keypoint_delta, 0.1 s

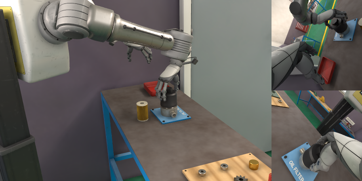R 132 516 1273, 0 100 1, -78 0 -63, 75, tips 11 5 134, 25 95 135, 7 98 136, -11 94 132. L -7 393 1508, 10 93 37, -96 0 27, 94, tips 10 4 134, 25 -106 136, 6 -107 135, -11 -107 131. Base. Camera 624, -2 35 94, 100 6 0

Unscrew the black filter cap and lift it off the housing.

R497499501490501490513501507t502537495i498482499m500490499r500498500 L500500500500499499500499499t500500500i500500500m500500500r500499500 B500500500
